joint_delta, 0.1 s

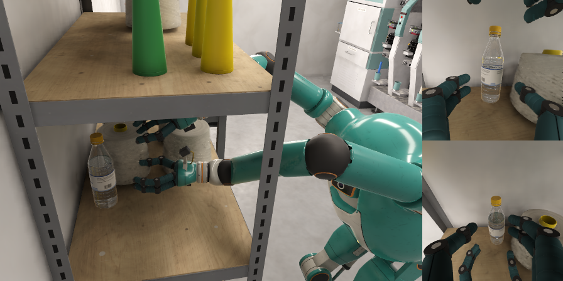R joints 149 43 -104 77 -122 57 -8, 757 -24 220, 93 2 -36, 2 -100 0, 52, tips 0 -35 145, 12 34 147, -12 34 147. L joints 143 33 -126 86 12 -59 -135, 763 -17 102, 99 -16 0, -16 -99 2, 76, tips 0 47 146, 12 -46 147, -12 -46 147. Torso joints 375. Camera 745 740 615, -19 -85 -48, -98 20 3

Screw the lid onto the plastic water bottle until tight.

R500500500499501500499501t500500500i500501500m500500500 L503503500513500491501499t500500500i500499500m500500500
